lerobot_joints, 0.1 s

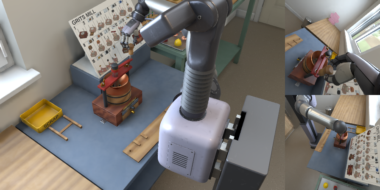R joints 132 65 32 52 -26 -87 -91, 470 -448 1075, -1 5 -100, 42 90 4, 23, tips 12 21 105, 21 56 105, 6 56 106, -8 36 47. Torso joints 817. Base. Camera -55 506 1795, 32 -65 -69, -90 -44 -1
{"j1.pos": 131.8, "j2.pos": 65.5, "j3.pos": 31.7, "j4.pos": 51.5, "j5.pos": -26.1, "j6.pos": -86.7, "j7.pos": -90.5, "grip.pos": 29, "thumb_x.pos": 12.0, "thumb_y.pos": 20.6, "thumb_z.pos": 104.5, "index_x.pos": 20.5, "index_y.pos": 56.4, "index_z.pos": 105.2, "middle_x.pos": 6.0, "middle_y.pos": 56.4, "middle_z.pos": 105.6, "ring_x.pos": -8.4, "ring_y.pos": 35.7, "ring_z.pos": 46.6, "t1.pos": 817.0, "forward.pos": 0.0, "left.pos": 0.0, "turn_left.pos": 0.0}

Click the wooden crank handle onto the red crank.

{"j1.pos": 134.0, "j2.pos": 67.3, "j3.pos": 31.5, "j4.pos": 54.6, "j5.pos": -27.5, "j6.pos": -84.1, "j7.pos": -90.8, "grip.pos": 10, "thumb_x.pos": 14.5, "thumb_y.pos": 38.7, "thumb_z.pos": 99.5, "index_x.pos": 19.0, "index_y.pos": 47.1, "index_z.pos": 102.5, "middle_x.pos": 5.5, "middle_y.pos": 48.0, "middle_z.pos": 102.8, "ring_x.pos": -8.4, "ring_y.pos": 35.3, "ring_z.pos": 46.9, "t1.pos": 817.0, "forward.pos": 0.0, "left.pos": 0.0, "turn_left.pos": 0.0}
